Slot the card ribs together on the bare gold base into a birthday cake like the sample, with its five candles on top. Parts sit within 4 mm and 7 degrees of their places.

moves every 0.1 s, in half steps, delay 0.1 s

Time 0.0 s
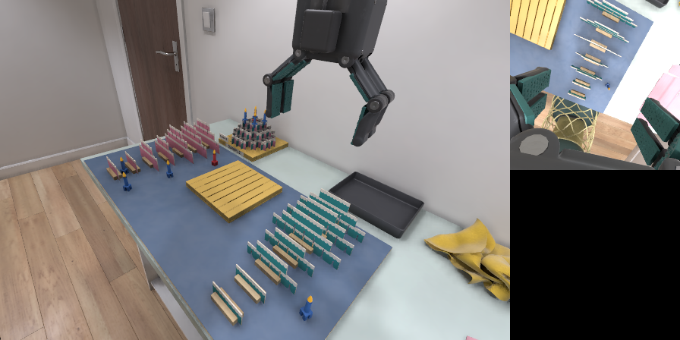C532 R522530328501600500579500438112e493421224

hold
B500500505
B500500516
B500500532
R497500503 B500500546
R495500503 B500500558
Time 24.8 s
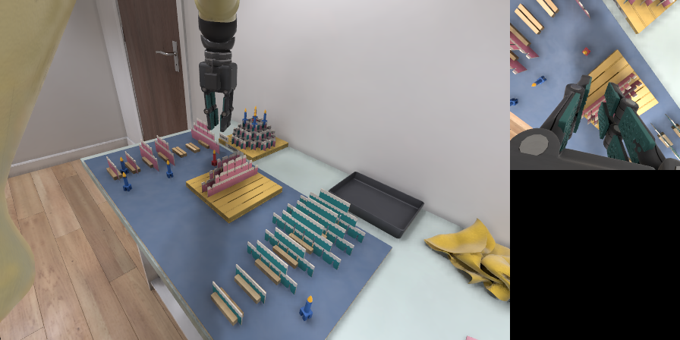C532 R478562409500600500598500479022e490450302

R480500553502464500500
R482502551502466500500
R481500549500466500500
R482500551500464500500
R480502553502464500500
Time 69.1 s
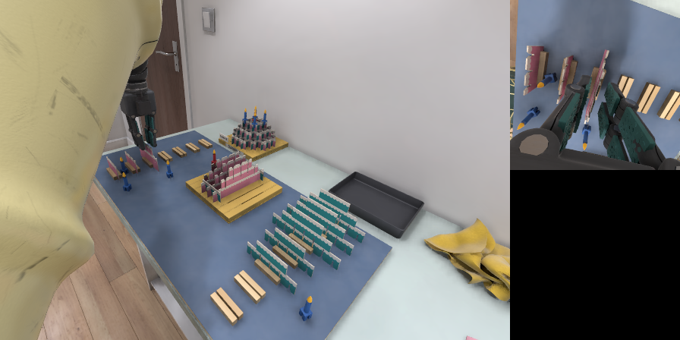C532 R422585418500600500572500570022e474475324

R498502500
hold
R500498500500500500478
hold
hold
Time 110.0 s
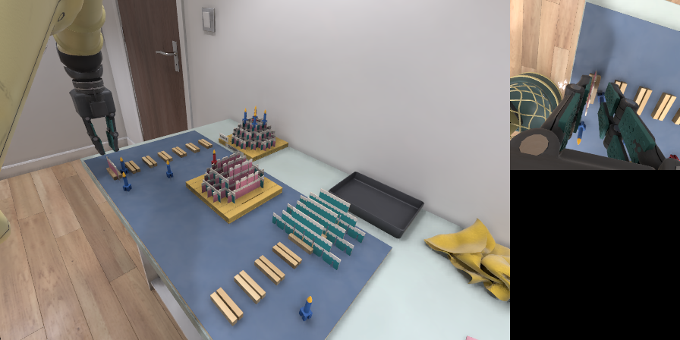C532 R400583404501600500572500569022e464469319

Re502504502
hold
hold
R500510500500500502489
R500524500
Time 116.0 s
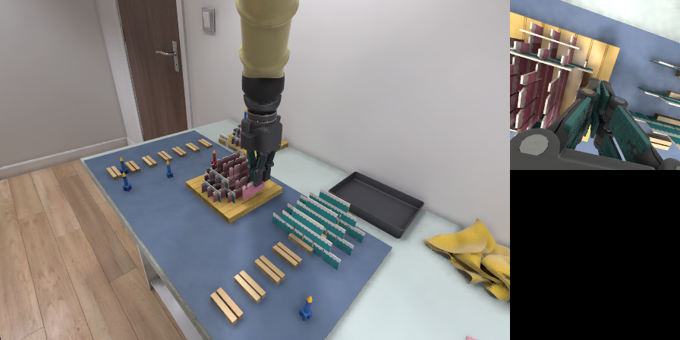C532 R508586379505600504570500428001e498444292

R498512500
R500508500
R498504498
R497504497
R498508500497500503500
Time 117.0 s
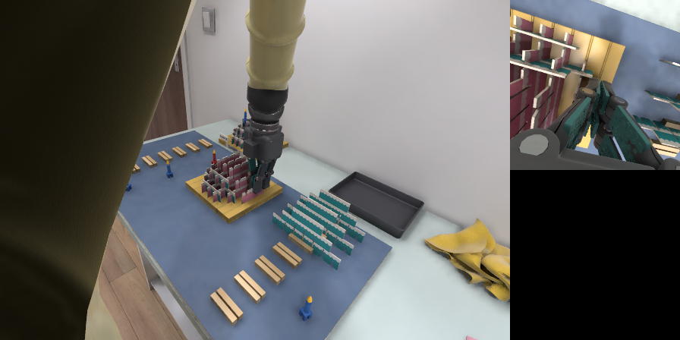C532 R508591379500600500570500428001e503448296

hold
hold
R500500500500500500514
R500500500500500500503
hold
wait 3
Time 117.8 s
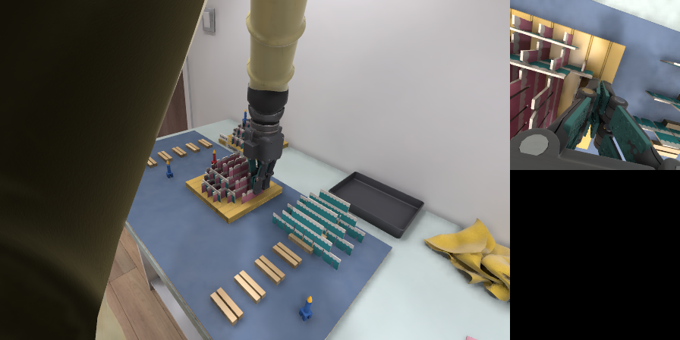C532 R508592379500600500570500428005e504448296

hold
hold
hold
R500488500
R500476500
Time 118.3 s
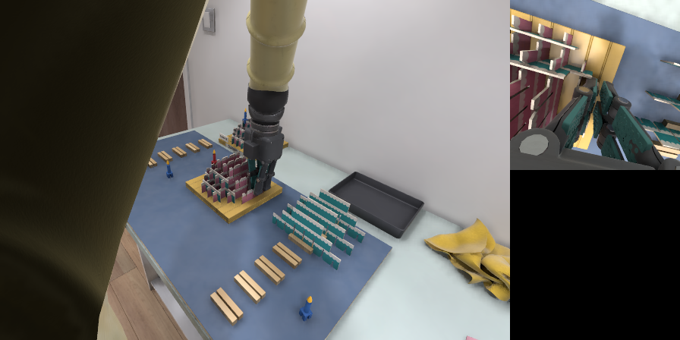C532 R508591379500600500570500428008e504448295

R502462500500496500500
R504456499498490500500
R511468498500482500500
R515486497500474500500
R519498496500466502500e548508488
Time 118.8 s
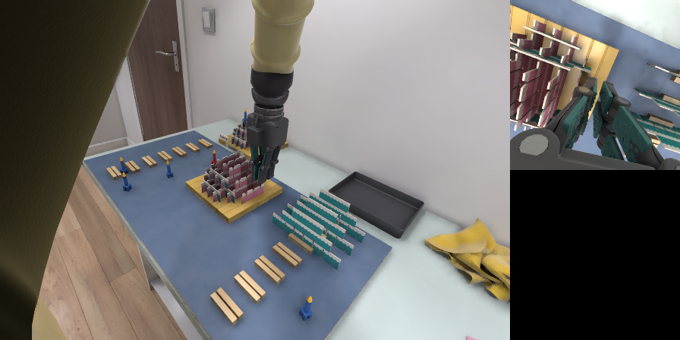C532 R511582379500600500579500438008e507445290

R521500497500464502514e552510487
R523500497500464500500e545510490
R521500497500464500500e542510489
R521500497500464500500e542510489
R521500497500466500500e540510489
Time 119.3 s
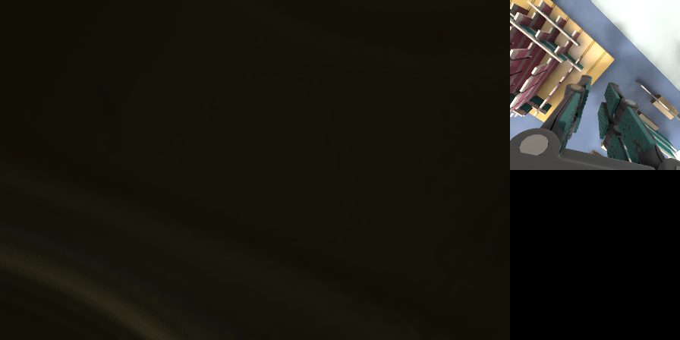C532 R516583378500600500594500466022e518447288

R521498497500466500500e540512489
R524498495500464500500e542512487
R521498497500464500500e540512487
R521500499500464500500e538514488
R521500499500464500500e538514488
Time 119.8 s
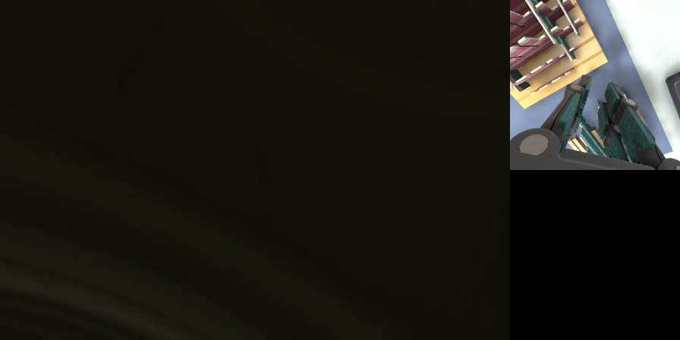C532 R523582377500600500600500503022e531451284

R521500497500464500500e538514486
R522500495500464500500e538514486
R521500497500466500500e536516486
R519500496500466500500
R519500496500464500500
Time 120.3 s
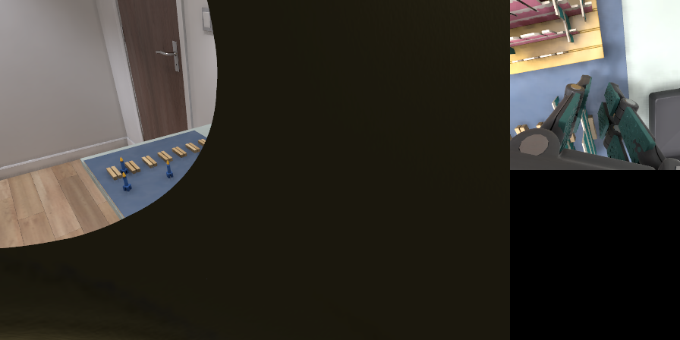C532 R528582377500600500594500533022e540454281

R521500497500464500500
R521500497500464500500
R521500497502466500500
R519498496502470500500
R513498497500478500500
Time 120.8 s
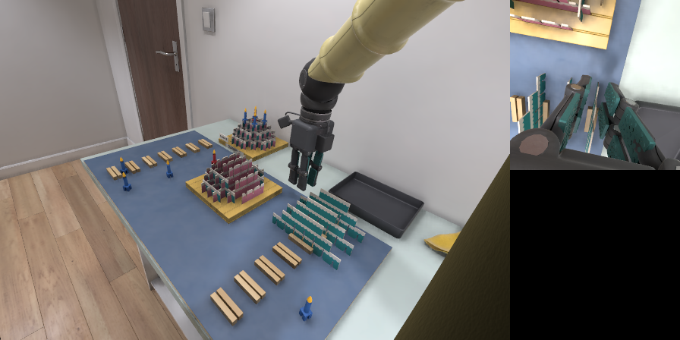C532 R535583376500600500578500563022e549459277

R508500500500486500500
R502500500500492500500
hold
hold
hold
R500512500
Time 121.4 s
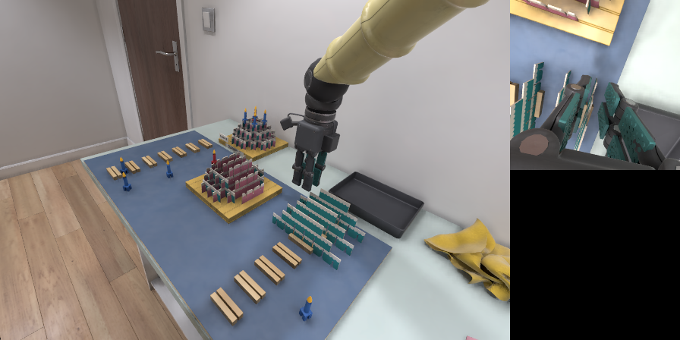C532 R536582375500600500571500570022e552461275

R500524500
R498532500e505514513
R498534500e505516513
R500528500e501512513
R498518500e500506508
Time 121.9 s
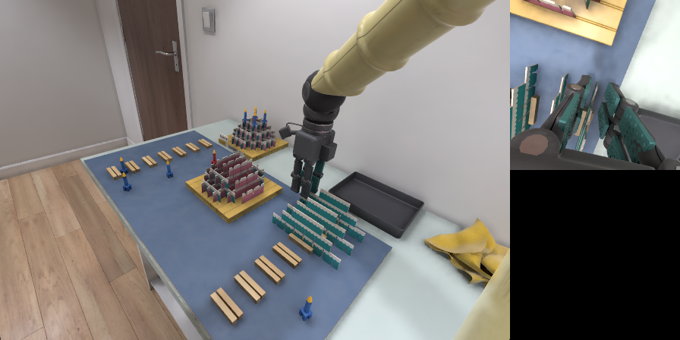C532 R536590376500600500571500570022e553464279

R498508500e501502504
Re502502500
hold
R498498500500500500478
R498498500
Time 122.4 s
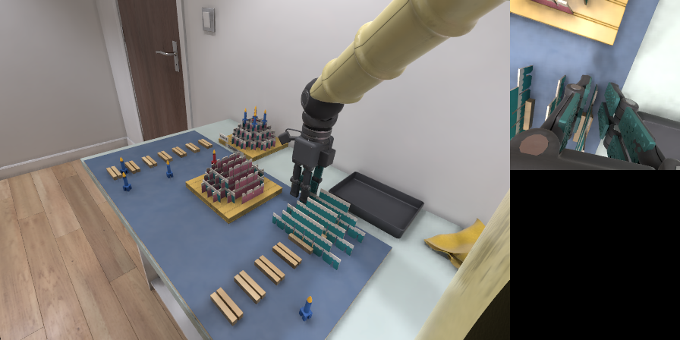C532 R536592376500600500571500570022e553464279

hold
hold
R500498500
R500486500
R498468500
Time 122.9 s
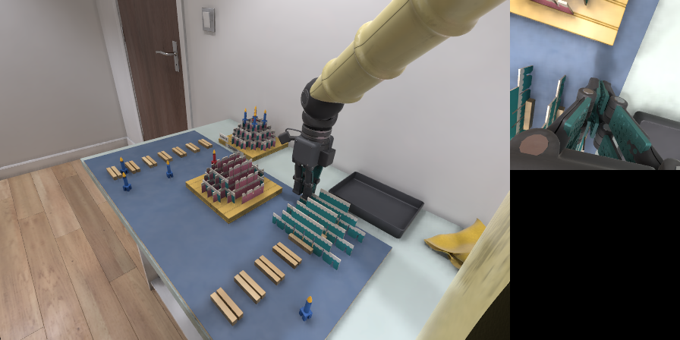C532 R536591376500600500571500570001e553464279

R498436500
R500412500
R500416500e497474467
R500438500e499482477
R500468502e498492489
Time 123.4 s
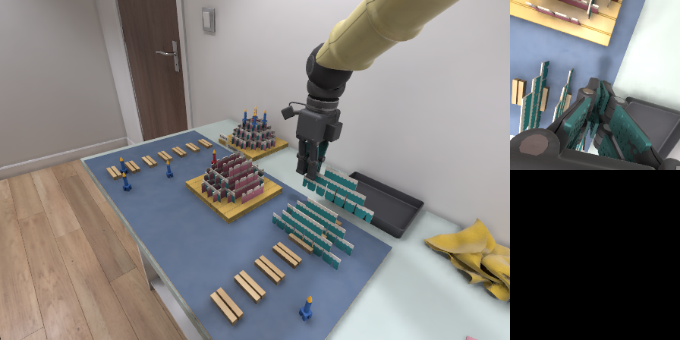C532 R536574375500600500572500570001e552458272

hold
hold
R502500498
R500498500
R486488507
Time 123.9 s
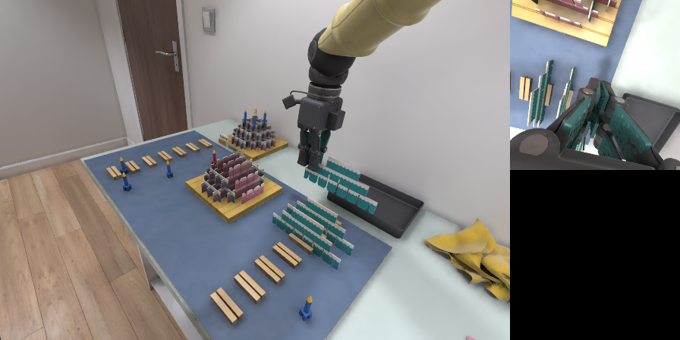C532 R536570376500600500571500570001e552457270

R469476518
R446462531
R427456543
R417470549e449492546
R412488554e449500554
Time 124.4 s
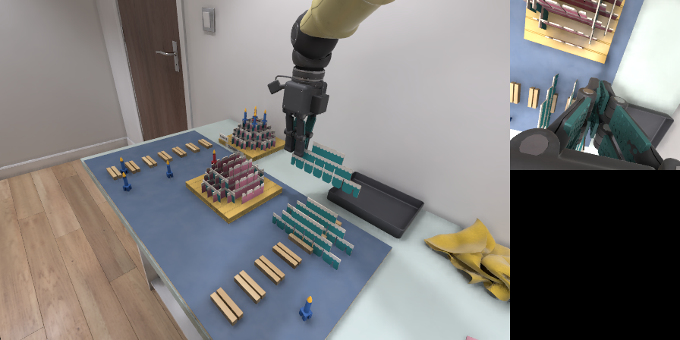C532 R525563382500600500571500570001e544454275

R411498556e446504557
R409500555e444506557
R406498552e442508556
R408500553e440512554
R414500552e443514553
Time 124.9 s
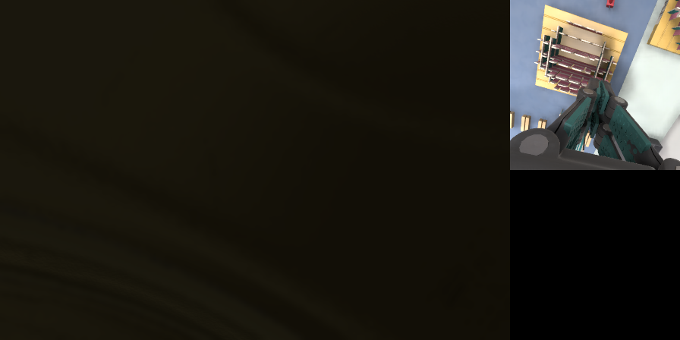C532 R500561397500600499572500570001e528455291

R419504547e446516547
R441512536e461516536
R462520522e476514525
R486512509e491506512
R496504501e499502504
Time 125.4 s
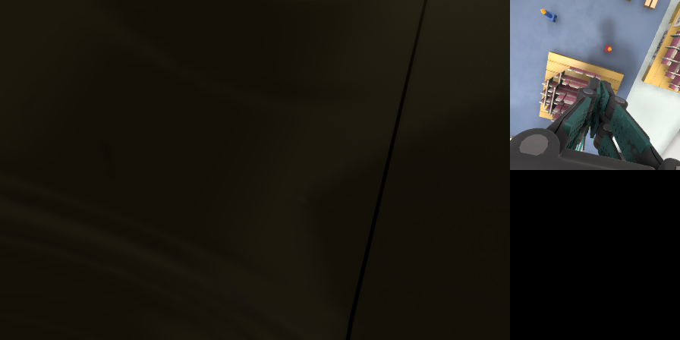C532 R482564408500600500571500570001e516459303

Re502500498
hold
R502500500
R502504498500502500500
R502512498
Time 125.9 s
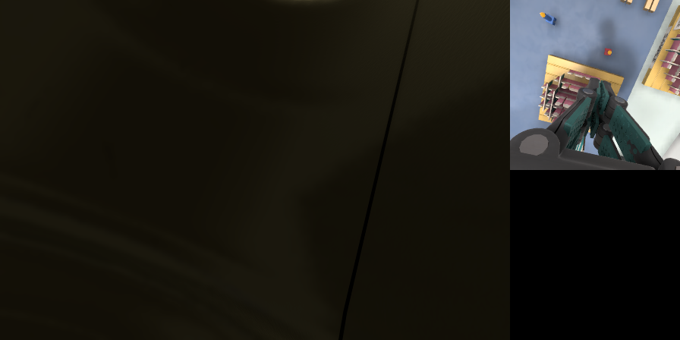C532 R481564408500600500571500570001e515459303

R502524498
R502532498
R500536500
R498536500
R498536500
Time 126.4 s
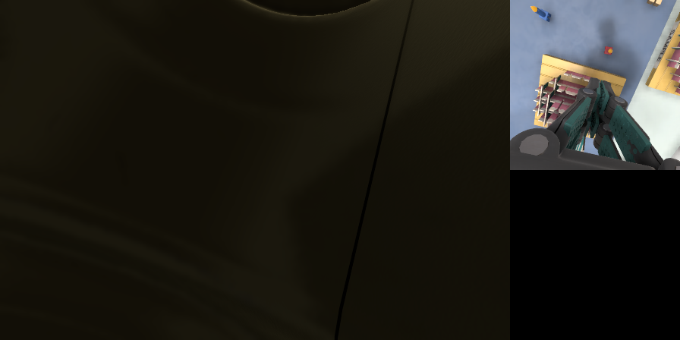C532 R482571408499600500572500569001e516461305

R500536500
R500534500
R500534500
R498536500e503518513
R498534500e503518513
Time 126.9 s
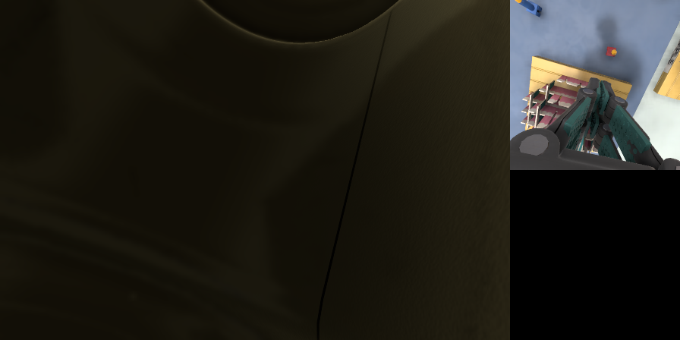C532 R482581408499600500572500569001e515465308

R500524500e500510508
R500512500e499506506
Re500502502
R500502498
hold
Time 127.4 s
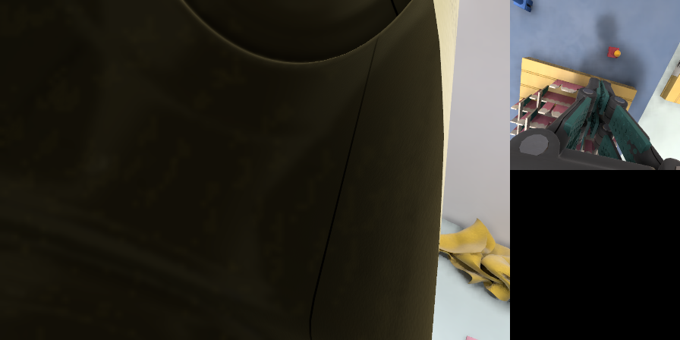C532 R482587408500600500572500569001e516468310

R498500500
R498500500500500500514
R500500500500500500503
hold
hold
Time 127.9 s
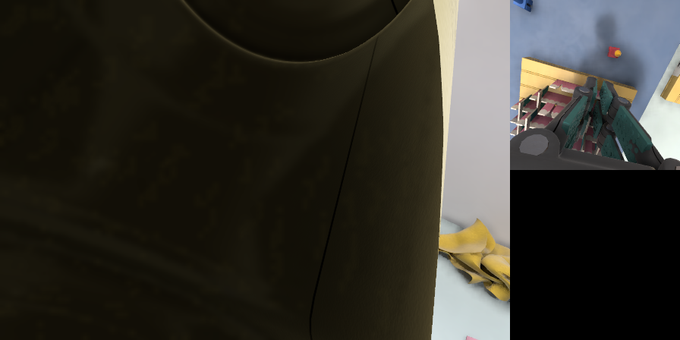C532 R482587408500600500572500569017e515468310

R498500500
hold
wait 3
R500486500
R500468500
R500444500
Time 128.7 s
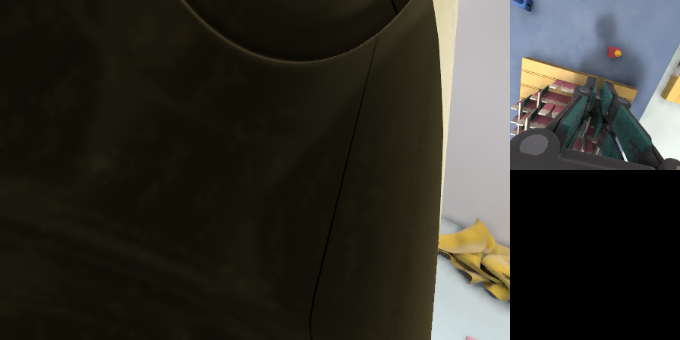C532 R482586408500600500572500569008e515467310

R500428498
R508434492
R520452482500500500514e519478470
R541474462e538478461
R560490444e548476451
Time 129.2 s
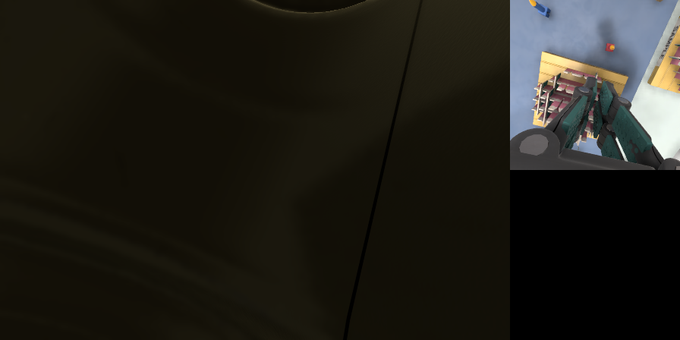C532 R484571406500600500572500569011e517460303

R570498434e554478445
R573500431e557480441
R576500429e557480437
R576500429e555484437
R576508429e553490438
